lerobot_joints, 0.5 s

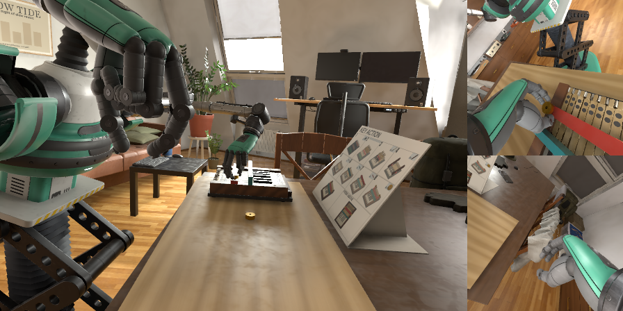R joints 143 97 -92 123 -90 90 -154, 420 -383 303, 1 0 -100, 100 -1 1, 22, tips 15 28 124, 24 65 125, 6 65 125, -10 40 66, -22 39 59. L joints 95 74 -85 96 124 -94 -98, 431 315 93, 0 1 -100, 52 85 1, 30, tips 15 -25 124, 24 -70 126, 6 -70 125, -10 -43 57, -22 -41 51. Torso joints 166. Base. Camera 545 -659 352, -12 97 -20, 99 14 5
{"right_j1.pos": 142.7, "right_j2.pos": 97.4, "right_j3.pos": -92.0, "right_j4.pos": 123.3, "right_j5.pos": -90.5, "right_j6.pos": 90.2, "right_j7.pos": -153.7, "right_grip.pos": 23, "right_thumb_x.pos": 14.5, "right_thumb_y.pos": 28.1, "right_thumb_z.pos": 124.3, "right_index_x.pos": 23.7, "right_index_y.pos": 65.2, "right_index_z.pos": 125.3, "right_middle_x.pos": 6.2, "right_middle_y.pos": 65.0, "right_middle_z.pos": 124.9, "right_ring_x.pos": -9.9, "right_ring_y.pos": 39.8, "right_ring_z.pos": 65.7, "right_little_x.pos": -21.5, "right_little_y.pos": 38.9, "right_little_z.pos": 59.4, "left_j1.pos": 95.5, "left_j2.pos": 73.7, "left_j3.pos": -85.2, "left_j4.pos": 96.3, "left_j5.pos": 123.7, "left_j6.pos": -93.8, "left_j7.pos": -98.4, "left_grip.pos": 31, "left_thumb_x.pos": 14.7, "left_thumb_y.pos": -25.3, "left_thumb_z.pos": 123.9, "left_index_x.pos": 24.3, "left_index_y.pos": -69.9, "left_index_z.pos": 125.6, "left_middle_x.pos": 6.0, "left_middle_y.pos": -70.3, "left_middle_z.pos": 125.2, "left_ring_x.pos": -10.0, "left_ring_y.pos": -42.5, "left_ring_z.pos": 57.0, "left_little_x.pos": -21.9, "left_little_y.pos": -41.2, "left_little_z.pos": 51.3, "t1.pos": 165.9, "forward.pos": 0.0, "left.pos": 0.0, "turn_left.pos": 0.0}

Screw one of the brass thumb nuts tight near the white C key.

{"right_j1.pos": 142.5, "right_j2.pos": 97.5, "right_j3.pos": -92.2, "right_j4.pos": 123.4, "right_j5.pos": -90.6, "right_j6.pos": 90.0, "right_j7.pos": -153.7, "right_grip.pos": 23, "right_thumb_x.pos": 14.2, "right_thumb_y.pos": 27.9, "right_thumb_z.pos": 124.3, "right_index_x.pos": 23.7, "right_index_y.pos": 64.9, "right_index_z.pos": 125.3, "right_middle_x.pos": 6.2, "right_middle_y.pos": 65.0, "right_middle_z.pos": 124.9, "right_ring_x.pos": -9.9, "right_ring_y.pos": 39.8, "right_ring_z.pos": 65.6, "right_little_x.pos": -21.3, "right_little_y.pos": 38.8, "right_little_z.pos": 59.4, "left_j1.pos": 90.5, "left_j2.pos": 96.2, "left_j3.pos": -83.2, "left_j4.pos": 119.6, "left_j5.pos": 112.2, "left_j6.pos": -54.6, "left_j7.pos": -41.6, "left_grip.pos": 32, "left_thumb_x.pos": 14.8, "left_thumb_y.pos": -24.9, "left_thumb_z.pos": 124.0, "left_index_x.pos": 24.3, "left_index_y.pos": -70.3, "left_index_z.pos": 125.6, "left_middle_x.pos": 6.0, "left_middle_y.pos": -69.3, "left_middle_z.pos": 125.2, "left_ring_x.pos": -9.9, "left_ring_y.pos": -41.4, "left_ring_z.pos": 64.2, "left_little_x.pos": -21.4, "left_little_y.pos": -39.3, "left_little_z.pos": 58.1, "t1.pos": 166.9, "forward.pos": 0.0, "left.pos": 0.0, "turn_left.pos": 0.0}
